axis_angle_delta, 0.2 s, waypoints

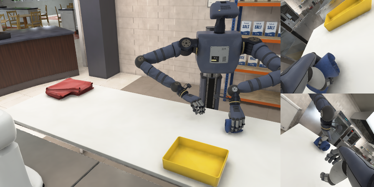R 410 -146 57, 31 35 -88, 59 65 47, 38, tips 15 20 124, 21 73 126, 4 73 125, -13 74 122, -28 76 109. L 533 29 18, 3 0 -100, -100 -3 -3, 18, tips 16 -27 124, 21 -60 125, 4 -58 125, -13 -54 121, -28 -56 109. Base. Camera 1762 -345 783, -91 -12 -41, -11 99 -4

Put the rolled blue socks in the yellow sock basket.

right position: 0.0 0.0 0.0; gripper: 3.8; thumb: 0.0 0.0 0.0; index: 0.0 0.0 0.0; middle: 0.0 0.0 0.0; little: 0.0 0.0 0.0
left position: 0.0 0.0 1.2; rotation: 0.01 -1.00 0.00 0.5; gripper: 1.6; thumb: 0.0 0.0 0.0; index: 0.0 0.1 0.0; middle: 0.0 0.0 0.0; ring: 0.0 0.0 0.0; little: 0.0 0.0 0.0
base: 0.0 0.0 0.0
